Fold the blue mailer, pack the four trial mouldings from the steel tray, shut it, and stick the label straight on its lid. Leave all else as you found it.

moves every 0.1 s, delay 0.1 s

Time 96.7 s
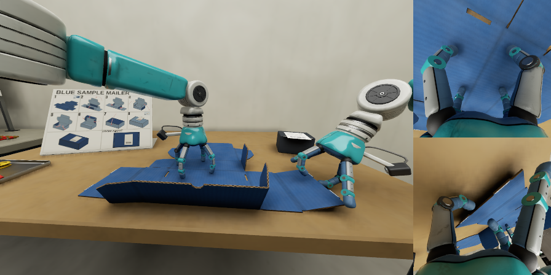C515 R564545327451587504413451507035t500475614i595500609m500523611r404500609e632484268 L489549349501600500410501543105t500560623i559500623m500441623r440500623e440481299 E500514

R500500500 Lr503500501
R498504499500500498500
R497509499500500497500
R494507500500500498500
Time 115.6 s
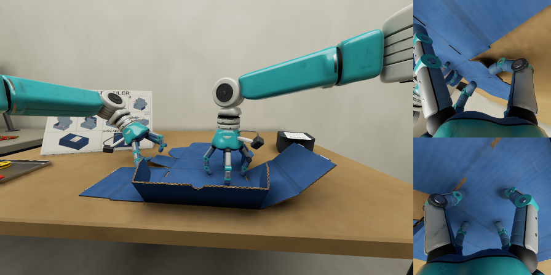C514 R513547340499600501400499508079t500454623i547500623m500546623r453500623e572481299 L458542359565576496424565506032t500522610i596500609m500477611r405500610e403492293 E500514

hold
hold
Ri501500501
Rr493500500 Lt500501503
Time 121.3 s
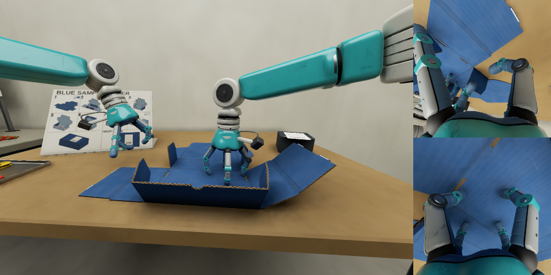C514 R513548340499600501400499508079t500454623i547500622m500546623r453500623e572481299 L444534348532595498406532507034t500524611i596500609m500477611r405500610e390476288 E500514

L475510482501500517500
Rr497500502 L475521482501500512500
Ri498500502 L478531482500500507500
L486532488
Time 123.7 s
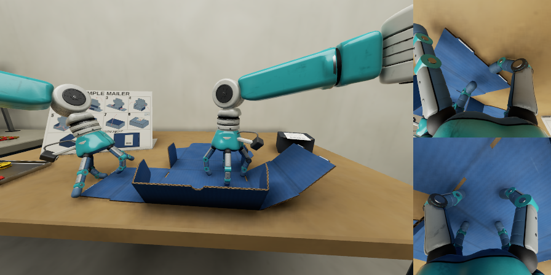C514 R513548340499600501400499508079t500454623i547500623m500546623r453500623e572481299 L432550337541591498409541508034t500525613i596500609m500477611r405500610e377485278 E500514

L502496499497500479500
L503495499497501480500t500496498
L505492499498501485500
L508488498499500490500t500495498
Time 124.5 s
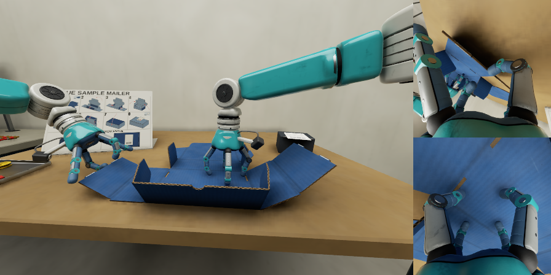C514 R513547340499600500400499508079t500454623i547500623m500546623r453500623e572481299 L435540337564577496423564506030t500520609i596500609m500477611r405500610e373486274 E500514

L518486498500501506500t500499502e505490506
L516491498500500506500t500501503e505491506
L503506500e502499502
Ri496500500r499500501 L490522501499501502500t500503504
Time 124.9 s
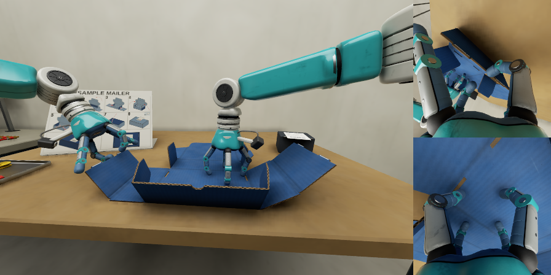C514 R513547340499600500400499508079t500454623i547500623m500546623r453500622e572481300 L437538337557582496418557506028t500518608i596500609m500477611r405500610e375482276 E500514

L483531501500501505500t500505505
L487529501500500509500t500506506
Rr499500502 L494518501500500507500t500504505
L498506501t500502502
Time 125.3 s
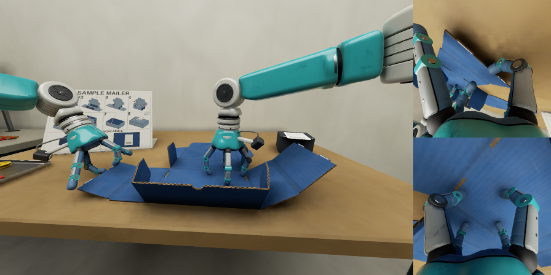C514 R513547340499600500400499508079t500454623i547500623m500546623r453500622e572481299 L432547337549587496413549507034t500524613i596500609m500477611r405500610e375485276 E500514

Rt500500501 Lt500500499
Ri496500502r500500502 Lt500499497
L500501501500500501500
L500505500500500502500
Ri496500501 L502509500500500503500
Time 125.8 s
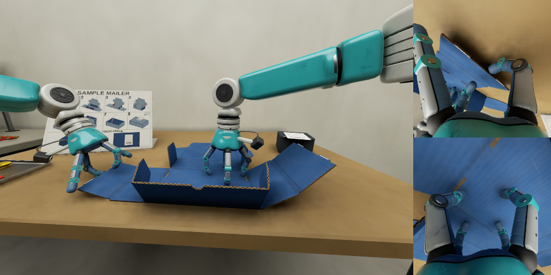C514 R513547340499600501400499508079t500454623i547500623m500546623r454500623e572481299 L432548337548588496412548507033t500524611i596500609m500477611r405500610e375485276 E500514

L505508500500500503500
L509505500
L516504499500500501500
L521501498500500501500t500501501
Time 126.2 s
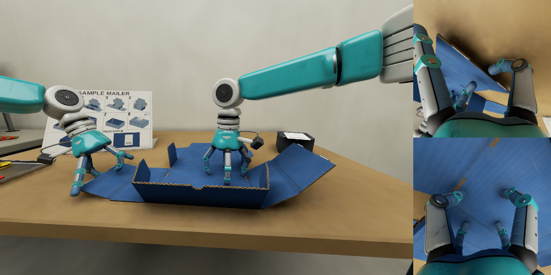C514 R513547340499600501400499508079t500454624i547500623m500546623r453500623e572481300 L434549337544590497411544507032t500523610i596500609m500477611r405500610e377485278 E500514

Rr500500501 L519488498499500502500e506490506
L513473500500500504500t500501501
L512462500500500504500t500500501
L517460499500500505500
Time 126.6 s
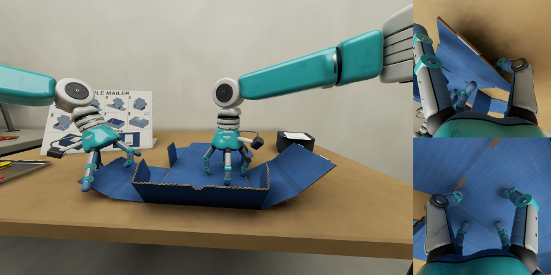C514 R513547340499600501400499508079t500454624i547500623m500546623r454500623e572481299 L442540336539592497408539507034t500524612i596500609m500477611r405500610e379479280 E500514

L524461499500500507500t500499500
Ri495500501 L530463498501500508500t500498499
L535468498501500510500e526476517
L539474497501500511500t500498498e534477519
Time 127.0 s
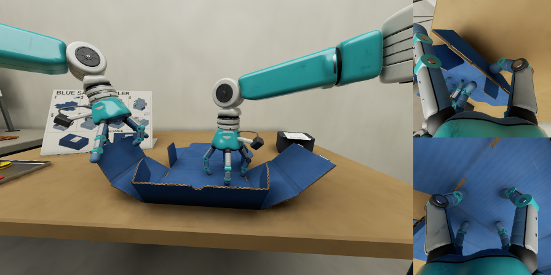C514 R513548340499600501400499508079t500454624i547500623m500546623r454500623e572481299 L452526335530595498405530507034t500524612i596500609m500477611r405500610e388470286 E500514

L542481497501500512500t500498498e541479520
Rr499500501 L541487497501500511500
L529492499500500507500t500498499
L510497500
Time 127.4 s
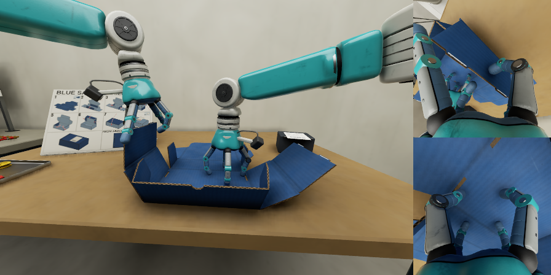C514 R513547340499600501400499508079t500454624i547500623m500546623r454500623e571481299 L469519334514599499401514508033t500523611i596500609m500477611r405500610e403463293 E500514

L484503502500500502500
L465508504500500503500
L457513504500500504500
L457515504501500505500
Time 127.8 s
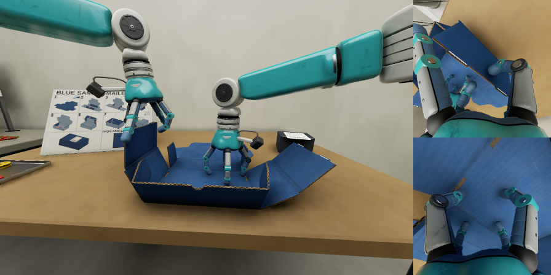C514 R513547340499600501400499508079t500454624i547500623m500546623r454500623e572481299 L458522335509600499401510508032t500522611i596500609m500477611r405500610e397464291 E500514

Ri494500501 L461512504500500505500
L466504504500500505500t500501500e485498491
L473488503500500505500t500501501e489489491
Rt500499499 L481473502500500504500e495485494
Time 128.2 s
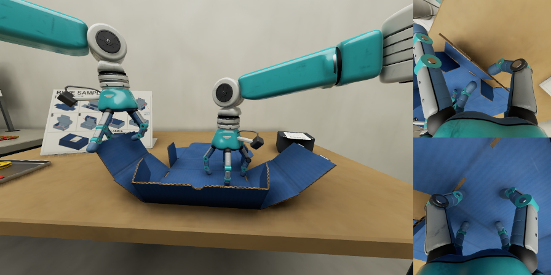C514 R513547340499600501400499508079t500454624i547500623m500546623r453500623e572481299 L444524336503600500400503508032t500522610i596500609m500477611r405500610e390463287 E500514

L491478502500500503500e498489496
hold
hold
Rr500500501 L500500501
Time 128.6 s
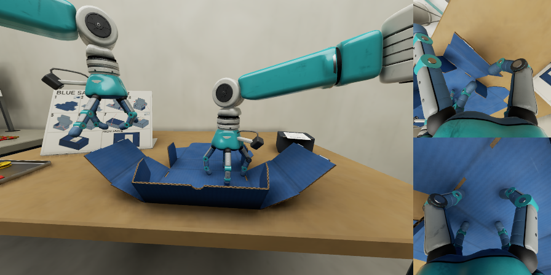C514 R513547340499600500400499508080t500453623i546500623m500546623r453500623e572481299 L440518336500600500400500508033t500523611i596500609m500477611r405500610e389460286 E500514

Rt500501501
Lt500506505i497500503m500494505r502500501
Lt500520512i490500508m500479513r509500507
Lt500537513i482500512m500466513r517500511
Lt500541507i480500512m500460508r518500510
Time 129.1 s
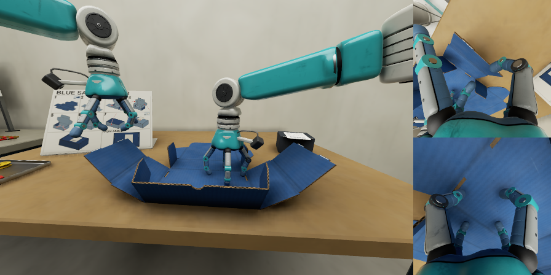C514 R513547340499600500400499508079t500454624i546500623m500546623r453500623e572481299 L440518336500600500400500508068t500541623i588500615m500460623r414500617e389460286 E500514

Lt500530500i485500508m500469501r513500506
Rr501500501 Lt500516498m500480498r506500502
Lm500491498r500500499
Rt500500499 Lr498500498
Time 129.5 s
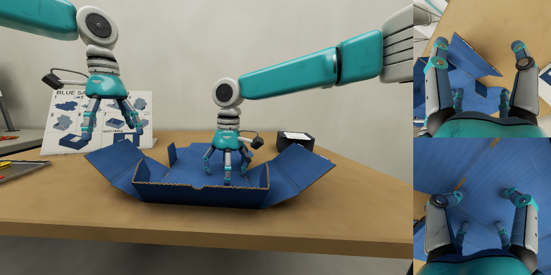C514 R513547340499600500400499508079t500454624i547500623m500546623r453500623e572481299 L440518336500600500400500508126t500572624i574500623m500428624r431500626e389460286 E500514

Lt500496499i498500499m500500498r492500496
Lt500490502i492500502m500509502
Lt500477505i479500505m500521505r504500501
Lt500475504i480500504m500521504
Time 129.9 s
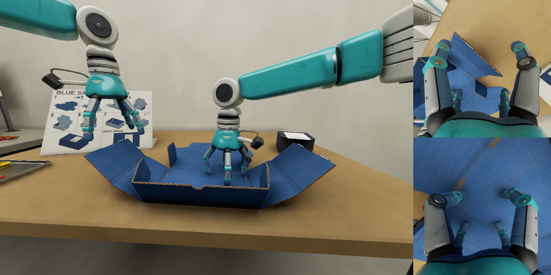C514 R513547340499600500400499508079t500454623i547500623m500546623r453500623e572481299 L440518336500600500400500508105t500557627i562500626m500439626r432500627e389460286 E500514

Lt500479502i479500503m500521503
Rt500500501 Lt500487500i482500501m500517501
Lt500491498i485500499m500514499
Lt500492498i488500499m500510499
